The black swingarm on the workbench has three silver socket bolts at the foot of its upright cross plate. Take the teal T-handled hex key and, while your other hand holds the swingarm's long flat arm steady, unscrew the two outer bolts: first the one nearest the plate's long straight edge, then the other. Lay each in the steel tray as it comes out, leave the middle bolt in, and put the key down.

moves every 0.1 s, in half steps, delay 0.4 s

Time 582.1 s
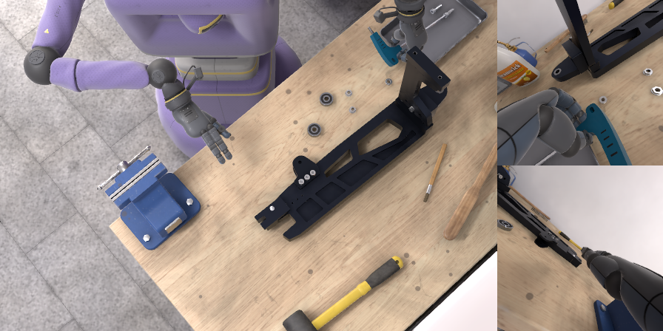C570 R454902408519593470549464421027t551588563i526631584m507631584e359871450 L572904464469593517440466572011t517475605i526449606m507449606e580882545

hold
R498498501
hold
hold
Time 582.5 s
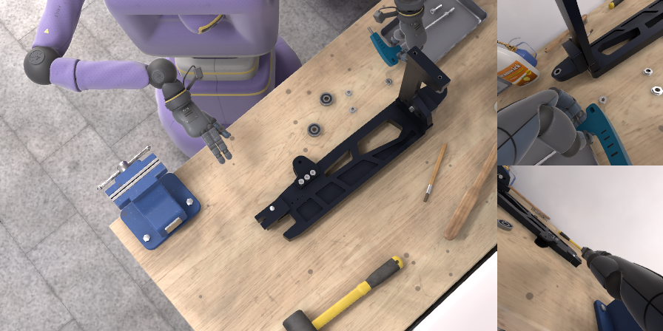C570 R454902408519593470549464421027t551588563i526631584m507631584e359871450 L572904464469593517440467572011t517476605i526449606m507449606e580882545

hold
L499498503
L499496503499500503500
L500490504496500506500
L500484504493500508500
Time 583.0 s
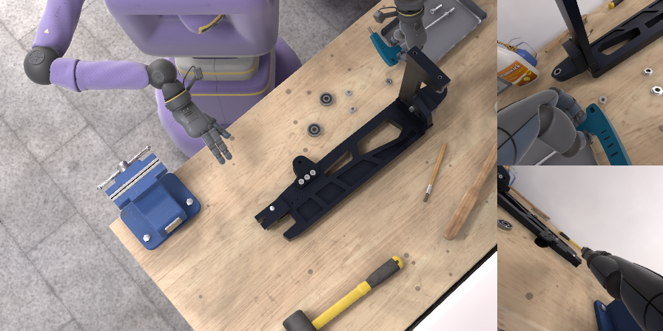C570 R454902408519593470549464421027t551588563i526631584m507631584e359871450 L572904464469593517440467572011t517476605i526449606m507449606e580882545

L499480503493500508500
L498478501493500508500
L496480500493500508500
L493482499494500507500
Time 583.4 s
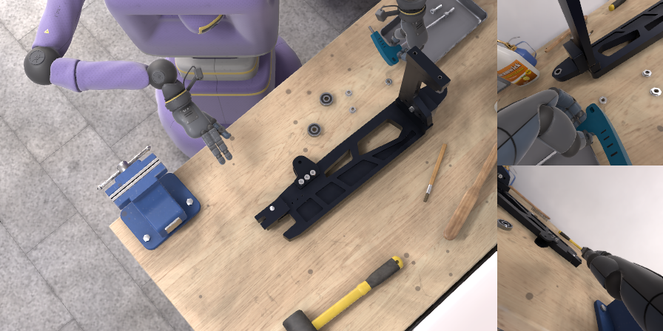C570 R454902408519593470550464421027t551588563i526631584m507631584e359871450 L572902465465592514441466573011t517476605i526449606m507449606e580883546

L488482494499500503500
L485482492501500497500
L481482489504500494500
L483482488506498493500
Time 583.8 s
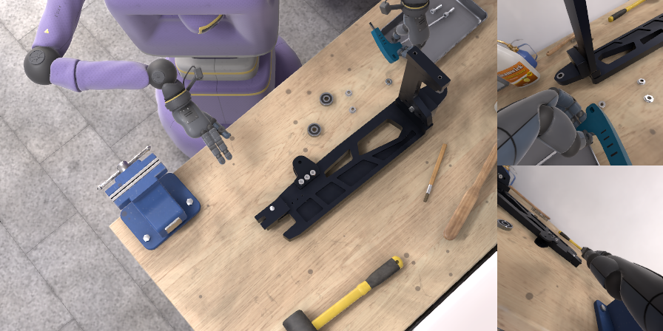C570 R454902408519593470550464421027t551588563i526631584m507631584e359871450 L572899464460591511443466575011t517476605i526449606m507449606e580884547

L487486491507500492500
L488490494506500493500
hold
hold
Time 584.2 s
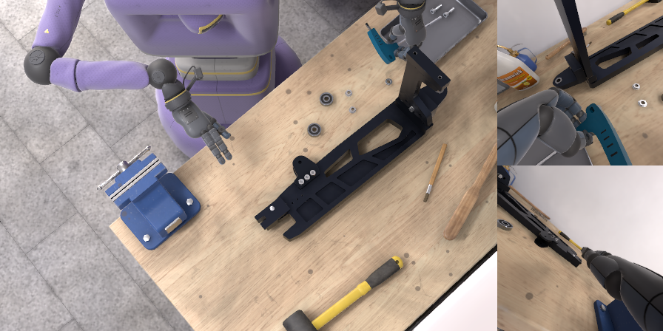C570 R454902408519593470549464421027t551588563i526631584m507631584e359871450 L568896461464592513441466573011t517476605i526449606m507449606e582881542

hold
hold
hold
L497496504t504463481i500523486m500515492
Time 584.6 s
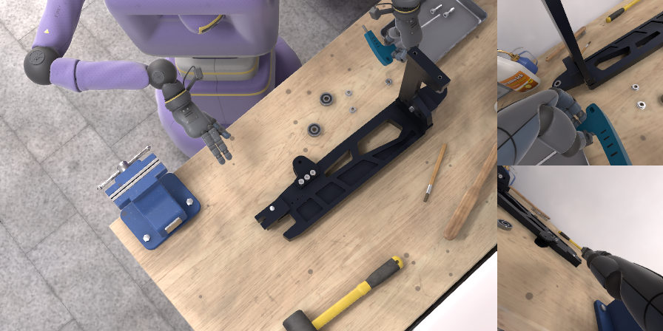C570 R454902408519593470550464421027t551588563i526631584m507631584e359871450 L567895461466593515440466573011t517476605i526449606m507449606e583879539

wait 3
L493498499503500496500
L486502493504500494500
L474506483506500490500
L464508475511500486500
L449510471512500483500
L432508468507500481500
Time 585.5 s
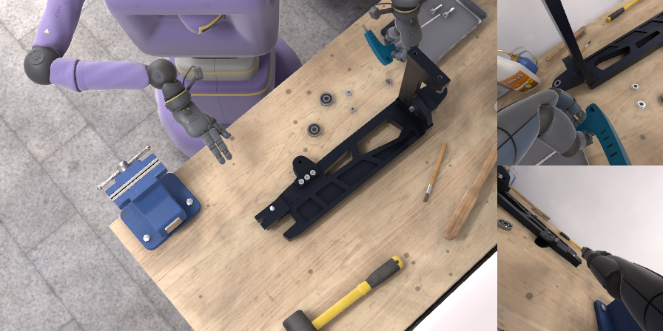C570 R454902408519593470549464421027t551588563i526631584m507631584e359871450 L566896460468593517440466572011t517476605i526449606m507449606e583878538

L415502470502500481500
L405496472500500482500
L399494470497496484500
L399496468492494484500
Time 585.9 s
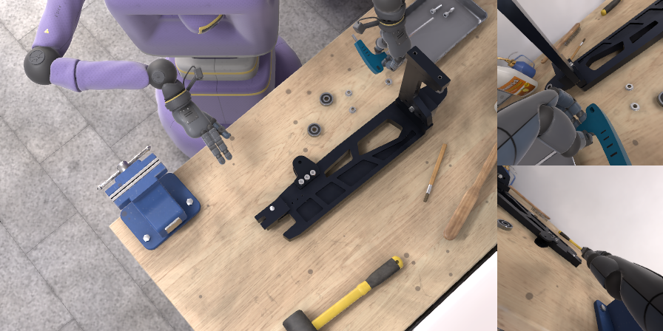C570 R454902408519593470549464421027t551588563i526631584m507631584e359871450 L556898454479595523436469570011t517476605i526449606m507449606e586872525

L399498464488490484500e459460358
L401502459486484485500e440456356
L405506454483480484500e420444361
L408510451482478482500e403438371
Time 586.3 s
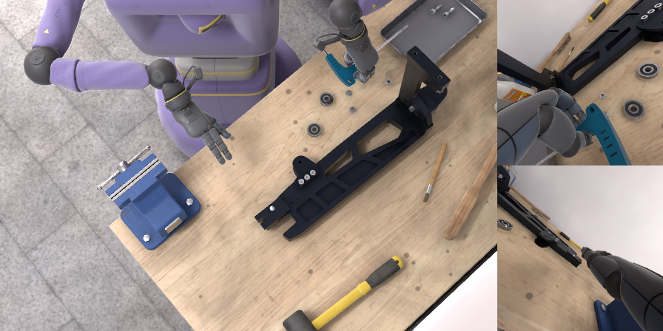C570 R454902408519593470549464421027t551588563i526631584m507631584e359871450 L539898448490597522431478569011t517476605i526449606m507449606e584866499

Re503498501 L412512451484478485500e396434392
L419518456489482490500e396440417
L438526463494488496500e415460443
L455528470498492501500e441476464
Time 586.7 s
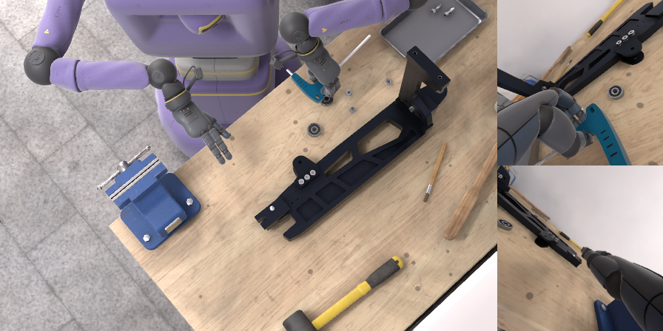C570 R454902408519593470549464421027t551588563i526631584m507631584e359871450 L519900439501599511422494562011t517476605i526449606m507449606e568854470

L474528483502496504500e462484480
L488524493e480486492
L495520498e484490494
L496520502e491494495
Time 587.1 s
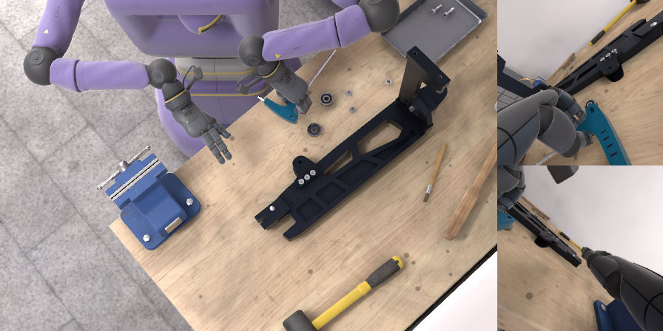C570 R454902408519593470549464421027t551588563i526631584m507631584e359871450 L504905429507600505415504552011t517476605i526449606m507449606e550844456

L499518503
L499514503
L499508503
L499506503
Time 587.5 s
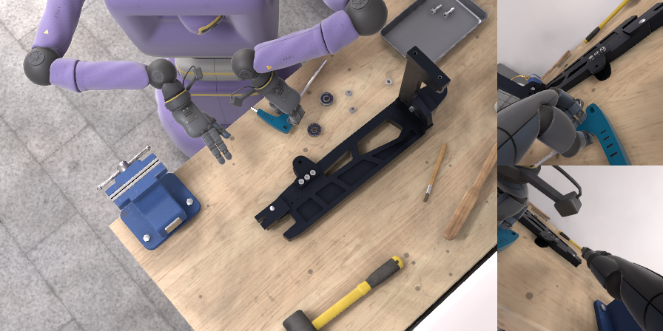C570 R454902408519593470549464421027t551588563i526631584m507631584e359871450 L501911427506600506414502551011t517476605i526449606m507449606e547842455

L499506503501500502500
hold
hold
Lt502479493i500512495m500507497
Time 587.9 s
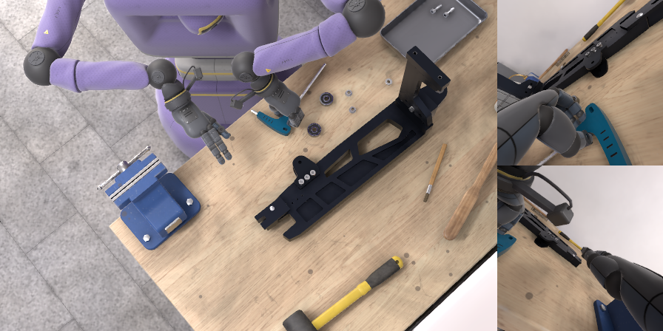C570 R454902408519593470549464421027t551588563i526631584m507631584e359871450 L501914427506600505414503551011t517476605i526449606m507449606e546843454

Lt500499500i500499500m500499500
Lt500502500i500498500m500498500
Lt500504500i500496500m500496500
Lt500509499i500490500m500490500
Lt501514500i500483500m500484500
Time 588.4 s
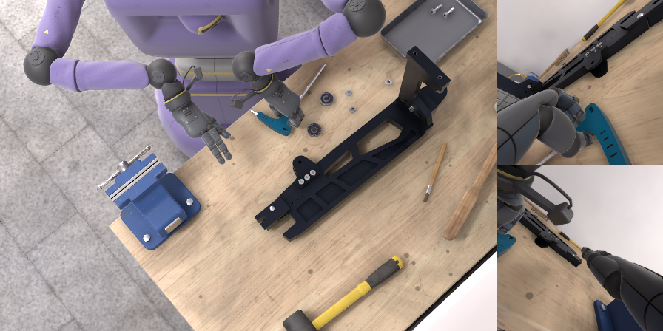C570 R454902408519593470549464421027t551588563i526631584m507631584e359871450 L501914427505600505414502551013t517477606i526448606m507448606e547843454

Lt501515500i500482500m500487501
Lt501513500i500485500m500493501
Li500490500
hold
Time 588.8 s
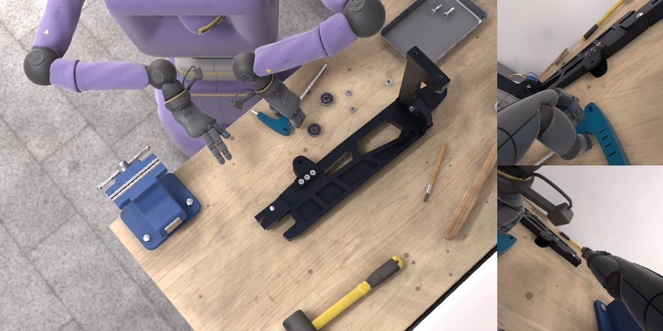C570 R454902408519593470549464421027t551588563i526631584m507631584e359871450 L501914427505600505414502551032t517484605i526436606m507436606e547843454

Lt500499501i500496500m500501501
Lt501482499i500509499m500506500
Lt502467494i500520495m500511498
Lt503457487i500527491m500515497
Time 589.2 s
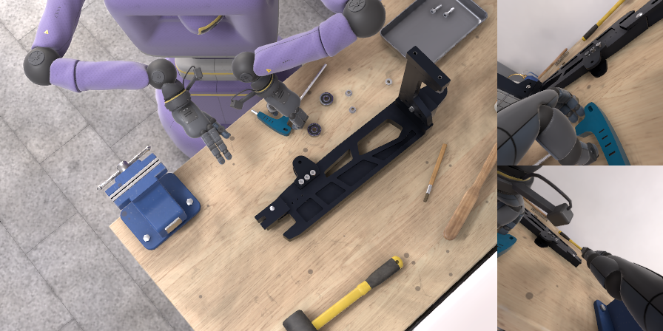C570 R454902408519593470549464421027t551588563i526631584m507631584e359871450 L501914427505600505414502551048t517494605i526430606m507430606e547843454

Lt499507501i500495501m500495501
Lt499520503i500489502m500489502
Lt499523503i500487503m500487503
Lt499520501i500491501m500494501
L500502504t500516500i500494501m500499500
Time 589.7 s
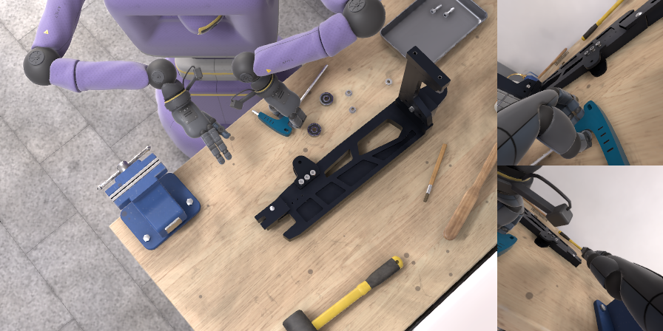C570 R454902408519593470549464421027t551588563i526631584m507631584e359871450 L501914427505600505414502551014t518471603i526442604m507442604e547843454

L500498504t500511500m500501500
L500492504t500504500
L500482504t500494500i500497500
L499472503t500491500i500501500
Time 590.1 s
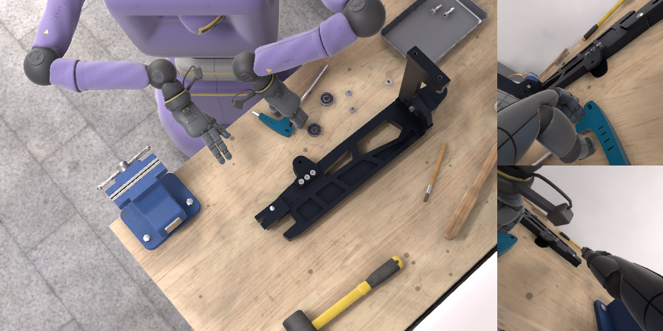C570 R454902408519593470549464421027t551588563i526631584m507631584e359871450 L501914427505600505414502551047t516493606i526430607m507430607e547843455

L499466503499500498500t500491500i500502500
L499458503498500496500
L499452503495500494500e487464510
L497444504494500492500e481448516
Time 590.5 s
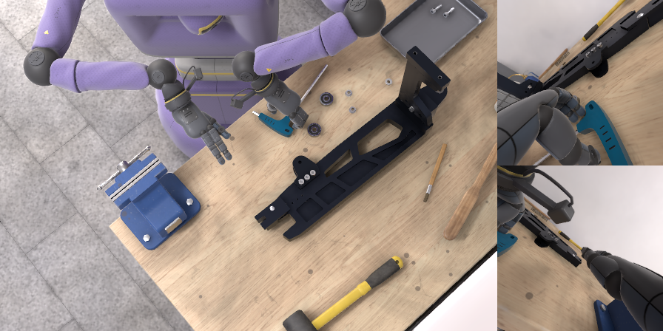C570 R454902408519593470549464421027t551588563i526631584m507631584e359871450 L501911427505600506414502551047t517493606i526430607m507430607e547842455

L495436504492500488500e473444517
L496434502491500486500e473442522
L496440502492500488500e473448522
L497452504493500490500e481466516
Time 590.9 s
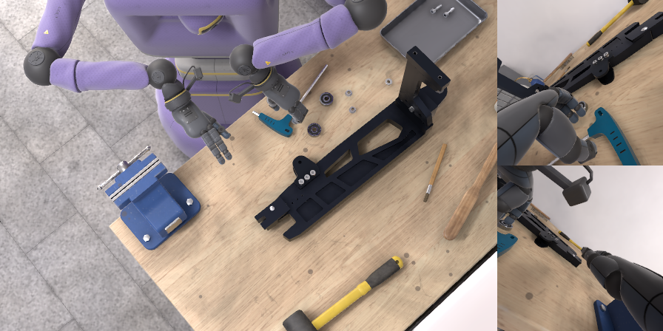C570 R454902408519593470549464421027t551588563i526631584m507631584e359870450 L501903427508600503414506551041t517488606i526431607m507431607e545834458

L499468503495500494500e491482509
L501482502496500497500
L499490503
L499496503
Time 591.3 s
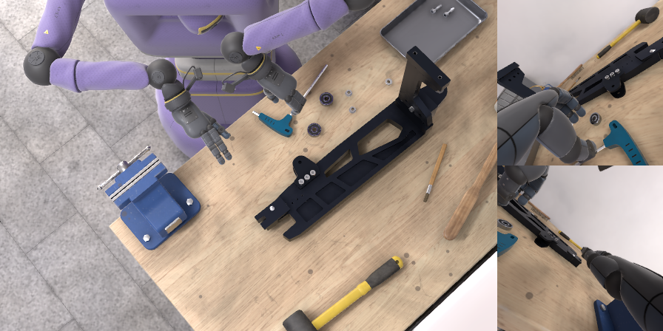C570 R454902408519593470549464421027t551588563i526631584m507631584e359871450 L501890427517598497415516550041t517488606i526431607m507431607e540823463

hold
hold
hold
hold
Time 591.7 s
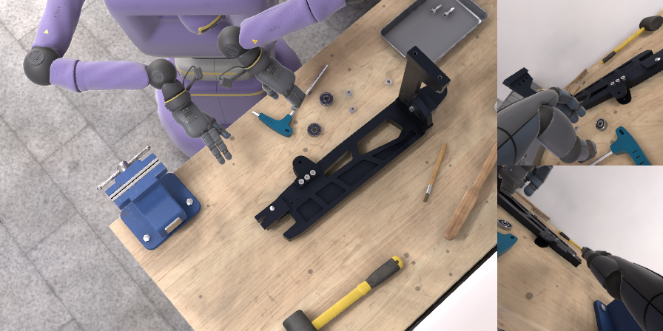C570 R454902408519593470549464421027t551588563i526631584m507631584e359871450 L501887427519598495416519550041t517488606i526431607m507431607e540822464

hold
hold
hold
hold
